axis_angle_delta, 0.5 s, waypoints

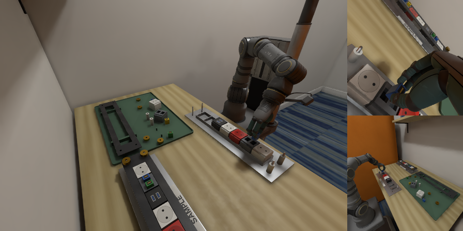R 345 325 93, 0 0 -100, 100 3 0, 16, tips 12 24 105, 17 53 105, 3 52 105. Base. Camera 790 554 453, -40 -73 -55, -87 50 -3

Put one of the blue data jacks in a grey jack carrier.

position: 0.2 0.1 -0.6; rotation: 0.37 0.35 0.86 7.4; gripper: 0.1; thumb: 0.1 1.1 -0.3; index: 0.1 -0.5 -0.1; middle: 0.0 -0.4 -0.2
base: 0.0 0.0 0.0
